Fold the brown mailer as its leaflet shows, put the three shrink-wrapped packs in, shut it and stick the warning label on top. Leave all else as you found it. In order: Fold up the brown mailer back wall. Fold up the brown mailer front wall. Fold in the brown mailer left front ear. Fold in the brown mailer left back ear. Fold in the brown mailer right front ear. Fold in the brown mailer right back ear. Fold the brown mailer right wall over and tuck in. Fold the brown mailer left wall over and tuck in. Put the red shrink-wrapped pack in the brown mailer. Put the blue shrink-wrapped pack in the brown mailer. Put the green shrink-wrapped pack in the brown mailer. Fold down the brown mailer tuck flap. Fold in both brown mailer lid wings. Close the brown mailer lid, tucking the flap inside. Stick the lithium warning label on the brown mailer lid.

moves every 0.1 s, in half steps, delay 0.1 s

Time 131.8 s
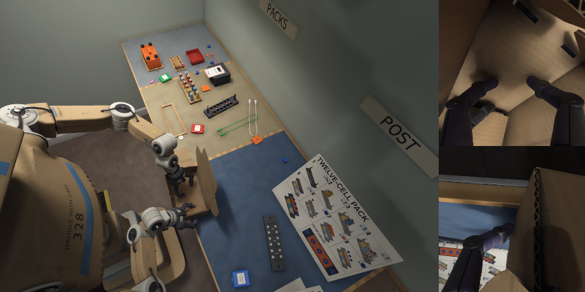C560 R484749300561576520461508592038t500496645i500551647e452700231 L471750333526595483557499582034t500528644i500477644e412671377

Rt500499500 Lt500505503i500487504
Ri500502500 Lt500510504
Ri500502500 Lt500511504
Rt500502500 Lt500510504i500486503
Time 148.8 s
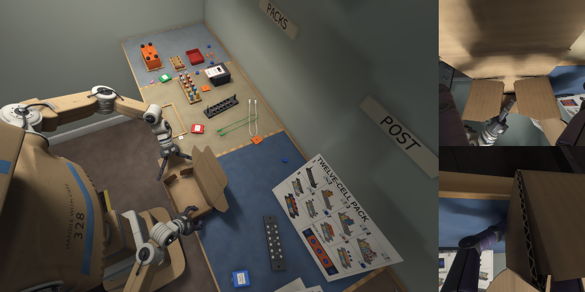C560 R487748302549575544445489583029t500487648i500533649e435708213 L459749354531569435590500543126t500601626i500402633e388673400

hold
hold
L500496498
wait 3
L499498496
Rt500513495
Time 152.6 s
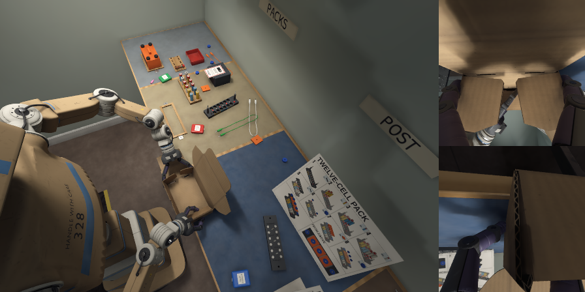C560 R487748301550575544445488583029t500485648i500531648e434708212 L462746345533569436589500546126t500575645i500421643e389674399

L499504496
L499504496
L501504496
L501504496
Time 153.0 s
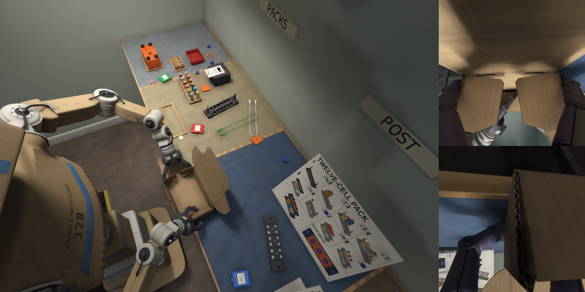C560 R487748301550575544445488583029t500485648i500531648e435708213 L462747345533569436589500546126t500575645i500421643e389675398

hold
L501500494
L501500494
hold
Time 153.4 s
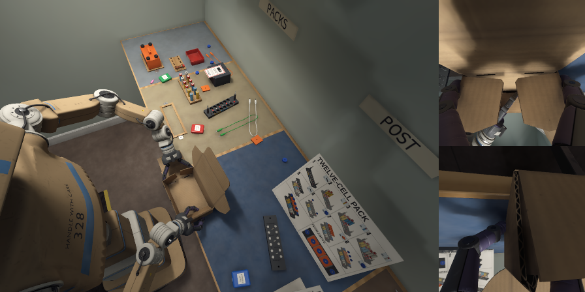C560 R487748301550575543445489583029t500485648i500531648e435708213 L462748345533569436589500546126t500575645i500421643e390675398

hold
Ri500480495 Lt500472506i500548508
Lt500491503i500516506
Lt500501500i500499500
Lt500503499i500497498
Lt500504498i500497497
Lt500516488i500487490
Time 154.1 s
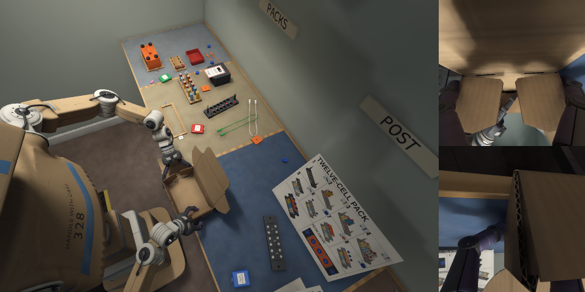C560 R487748301550575543445489583029t500485648i500531648e435708213 L463748345533569436589500546126t500578644i500417641e390675398

Lt500517487i500485489
Lt500510493i500487491
Lt500501500i500499499
Lt500497503i500503502
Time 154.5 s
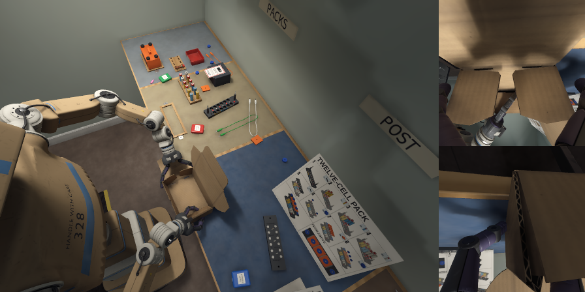C560 R487748301550575543445489583029t500486648i500532648e435708213 L463748345533569436589500546126t500594632i500406634e390675397

hold
hold
hold
L498494499
L498490499
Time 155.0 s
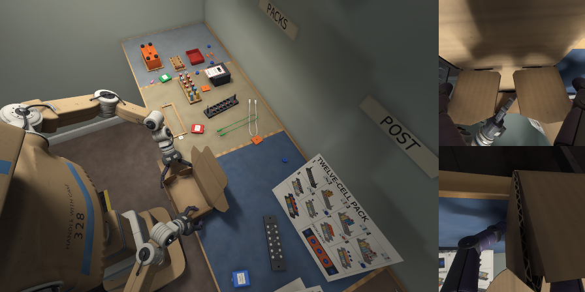C560 R487748301550575543445489583029t500486648i500532648e435708213 L463748345533569436589500546126t500592635i500409635e390675397

L498488500
L496486501
L496484499
L498484499
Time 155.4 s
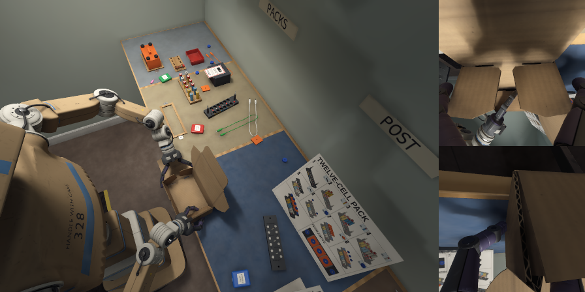C560 R487748301550575543445489583029t500486648i500532648e435708213 L463747345533569436589500546126t500591635i500409635e389674398

L498486499
L498488500
L498488499
L498490499
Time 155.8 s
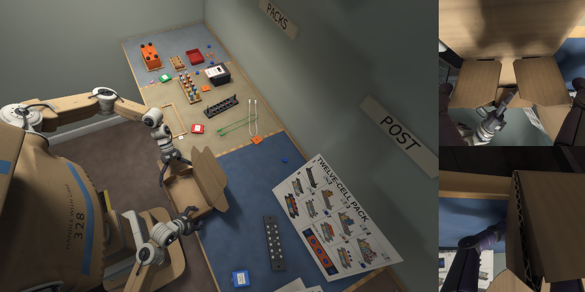C560 R487748301550575543445489583029t500486648i500532648e435708213 L462744345533569436589500546126t500591635i500409635e389673399

hold
L500496498
hold
hold
Lt500494504i500506504
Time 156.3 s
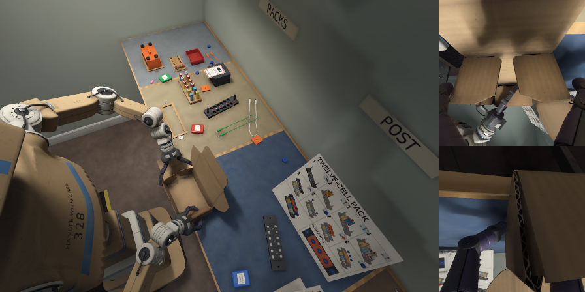C560 R487748301550575543445489583029t500486648i500532648e435708213 L462743345533569436589500546126t500591635i500409635e388673400

Lt500488508i500512508
Lt500489508i500512508
Lt500490506i500499499
Lt500498500i500511504
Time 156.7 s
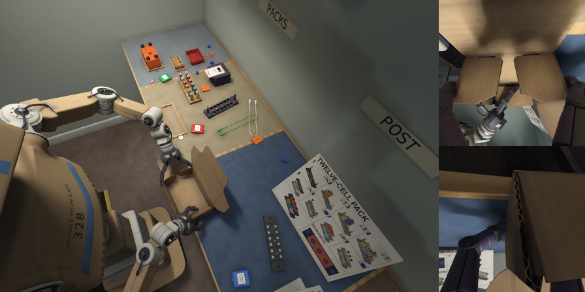C560 R487748301550575543445489583029t500486648i500531648e435708213 L462743345533569436589500546126t500582642i500413639e388673400

Lt500488504i500529510
Lt500478506i500546512
Lt500477507i500545511
Lt500477507i500545511
